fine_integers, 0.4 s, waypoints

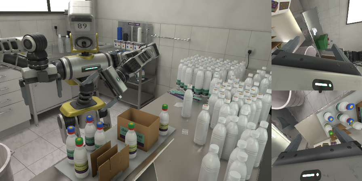R 367 -328 354, 0 0 -100, 0 100 0, 110. L 514 -186 380, 14 -92 -37, -41 -39 83, 110. Base. Camera 1136 -494 687, -72 58 -38, 62 79 3
36750,-32832,35440,13,-31413,-26,11000,51397,-18647,37991,19432,-3227,4123,11000,0,0,0

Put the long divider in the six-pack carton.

36651,-32889,35373,20,-31413,-27,11000,51974,-13476,31474,21335,-10714,5706,11000,1,-3,-2
